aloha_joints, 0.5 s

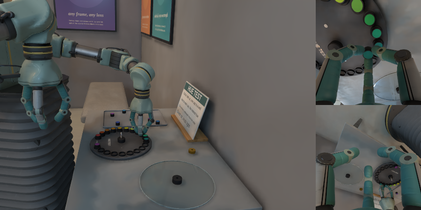R joints 96 67 -73 127 -125 135 85, 361 -322 254, 0 0 -100, -30 95 0, 39, tips 0 -28 147, 24 14 147, -24 14 147. L joints 79 16 -87 80 -135 108 64, 542 47 63, -1 0 -100, 83 56 -1, 16, tips 0 15 146, 14 -9 145, -14 -8 146. Torso joints 257. Base. Camera 676 -838 491, -7 94 -33, 99 9 5
[1.377, 0.273, -1.511, 1.401, -2.352, 1.877, 1.116, 0.11, 0.000, 0.015, 0.146, 0.014, -0.009, 0.145, -0.014, -0.008, 0.146, 1.674, 1.169, -1.281, 2.211, -2.174, 2.349, 1.481, 0.28, 0.000, -0.028, 0.147, 0.024, 0.014, 0.147, -0.024, 0.014, 0.147, 0.257, 0.000, 0.000, 0.000]

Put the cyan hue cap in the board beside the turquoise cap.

[1.362, 0.161, -1.517, 1.210, -2.350, 1.828, 1.063, 0.01, 0.000, 0.006, 0.141, 0.003, -0.002, 0.139, -0.002, -0.001, 0.139, 1.674, 1.168, -1.280, 2.212, -2.173, 2.349, 1.483, 0.28, 0.000, -0.028, 0.147, 0.024, 0.014, 0.147, -0.024, 0.014, 0.147, 0.257, 0.000, 0.000, 0.000]
